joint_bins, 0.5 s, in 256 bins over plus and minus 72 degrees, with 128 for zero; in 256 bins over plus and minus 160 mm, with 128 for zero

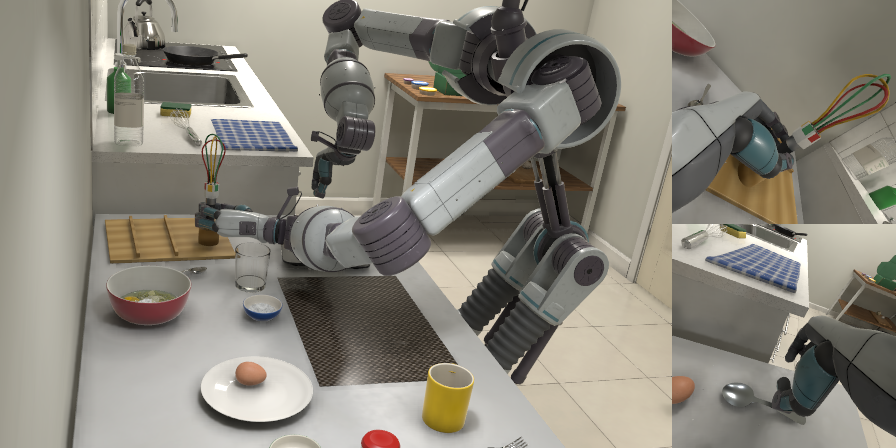R joints 116 58 -134 140 -131 102 9, 432 -341 91, 23 -2 -97, -8 -100 1, 18, tips 24 32 133, 25 85 135, 9 54 93. L joints 79 23 -102 95 136 57 19, 730 -173 103, 47 -88 -8, -88 -47 0, 17, tips 22 -39 153, 30 -76 154, 6 -77 154. Torso joints 482. Base. Camera 853 1611 808, -23 -90 -37, -97 20 11

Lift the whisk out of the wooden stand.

128 128 128 128 128 128 128 39 128 128 128 128 128 128 128 128 128 128 128 128 128 128 128 128 5 128 128 128 128 128 128 128 128 128 128 128 128 128
